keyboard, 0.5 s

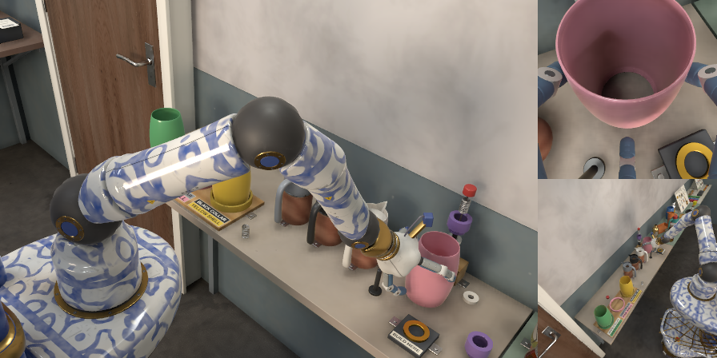R 356 771 799, 67 68 30, 4 38 -93, 108, tips 0 -63 146, 54 32 146, -53 30 147. Base. Camera 853, 3 57 82, 100 -5 0

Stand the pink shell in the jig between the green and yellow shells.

> x29 thumb 0 15 1 index -17 -11 0 middle 14 -8 -1
